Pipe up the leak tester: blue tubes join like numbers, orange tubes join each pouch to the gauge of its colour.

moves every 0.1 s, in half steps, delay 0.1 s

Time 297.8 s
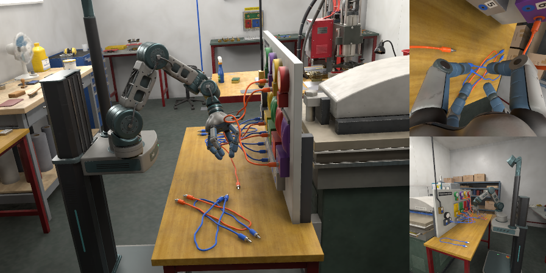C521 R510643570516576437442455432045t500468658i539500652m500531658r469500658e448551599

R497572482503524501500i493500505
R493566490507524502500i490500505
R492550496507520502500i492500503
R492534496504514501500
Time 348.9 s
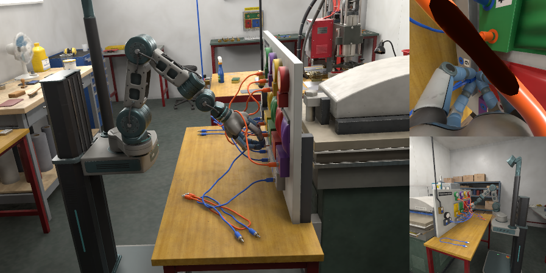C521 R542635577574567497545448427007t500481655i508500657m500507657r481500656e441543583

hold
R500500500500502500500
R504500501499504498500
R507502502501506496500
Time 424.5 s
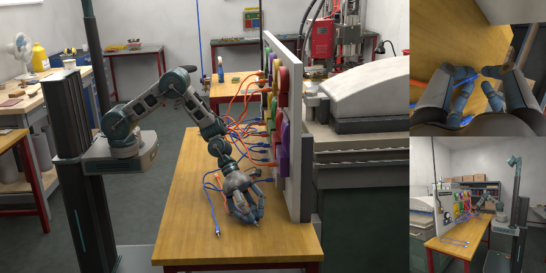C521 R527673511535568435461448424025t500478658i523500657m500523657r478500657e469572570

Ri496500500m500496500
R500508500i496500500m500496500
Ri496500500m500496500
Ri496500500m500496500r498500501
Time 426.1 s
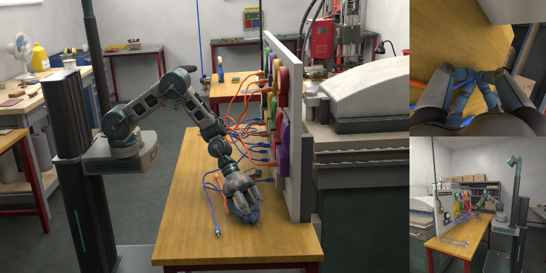C521 R527674511535568435461448424007t500482655i508500657m500508657r481500655e469572570

R469464522503468503500t500521488m500464470r534500477
R463456530505458503500t500523486i462500467m500462467r536500474
R463454537505450503500t500526483i459500461m500458461r540500469
R466456540504444501500t500529480i456500455m500455455r544500464
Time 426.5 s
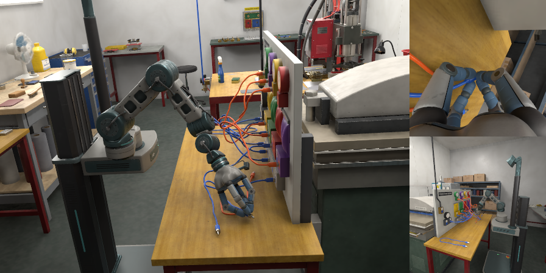C521 R521667516547570445478449417008t500482655i508500657m500508657r481500655e456562568

R475462541502442499500t500530479i454500452m500454452r545500461
R485466547501442497500e414480474
R509470556499442496500e439496479
R532470563498444494500
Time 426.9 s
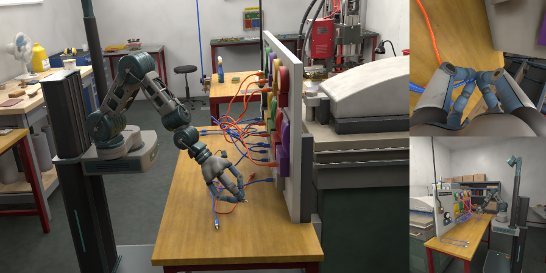C521 R516659525564570468513450414007t500482654i507500657m500508657r481500655e437554563

R559474568496454495500
R577474566493464498500
R580458555479474500500t500528481i456500456m500456456r543500464
R573438538465484502500t500524485i461500464m500461464r537500472
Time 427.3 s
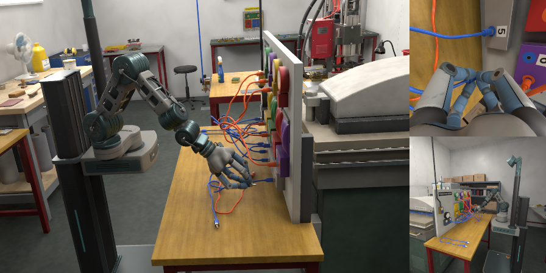C521 R527653539573568489539446425007t500482654i507500657m500508657r481500655e436555562

R553432521461492502500t500522486i463500467m500462467r536500474
R537438511463496503500t500526483i459500461m500459461r540500469
R521450502470498503500t500529481i456500455m500455455r543500464
R515464500477500501500t500530479i454500452m500454452r545500461
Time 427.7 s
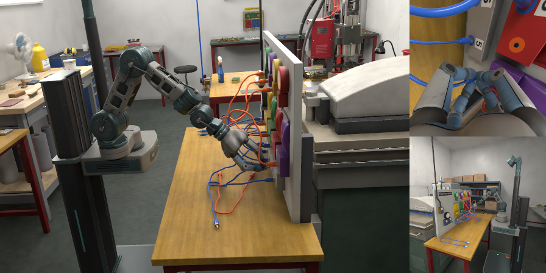C521 R539641545573565479546430444007t500482654i508500657m500508657r481500655e439551571

R506482498
R502494499
hold
hold
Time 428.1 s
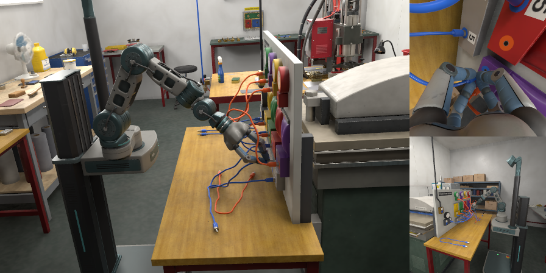C521 R540636544573563472546425452007t500482654i507500657m500508657r481500655e439549574

R502500499499500503500
R504500501498504507500
R509498501499508509500
R511498503
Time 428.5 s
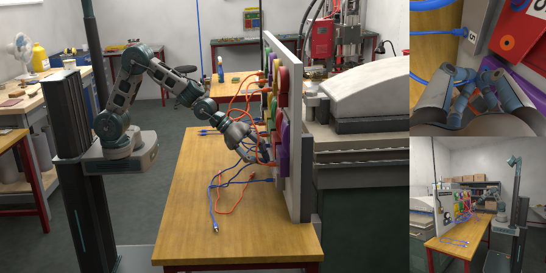C521 R541636544571564471547426452007t500482654i507500657m500508657r481500655e439549574

R510500499
R510500497500502500500
R510500499
R511500501
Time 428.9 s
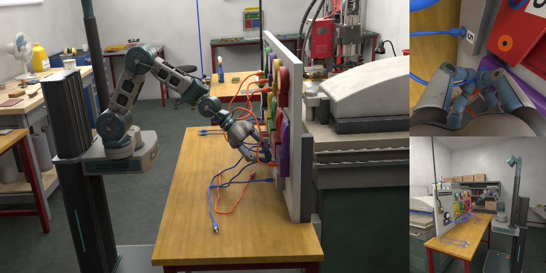C521 R543636544569565469547427450007t500482654i507500657m500508657r481500655e442550575

R510498499
R512498498
R514500498
R516500497
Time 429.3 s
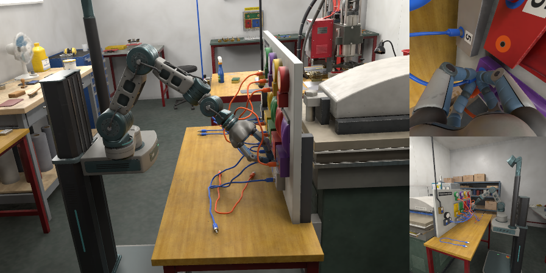C521 R544636544569566469547427450007t500483654i507500657m500508657r481500655e443550575

R516502497
hold
R510502497
hold
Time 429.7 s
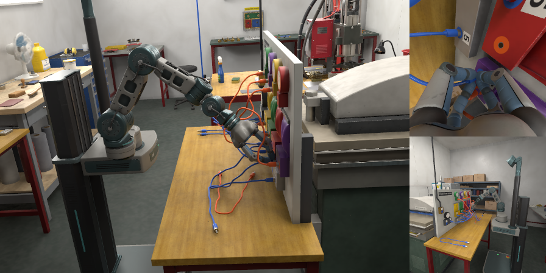C521 R546636544569566469547427450006t500483654i507500657m500508657r481500655e444551575

hold
R508498498
R508496498
R510498497
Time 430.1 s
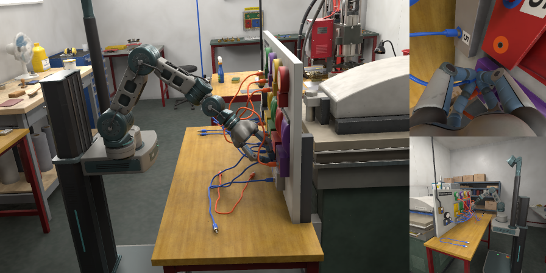C521 R546636544569566469547427450006t500483654i507500657m500508657r481500655e444551575

R511498496
R514498498
R516498497
R518500497
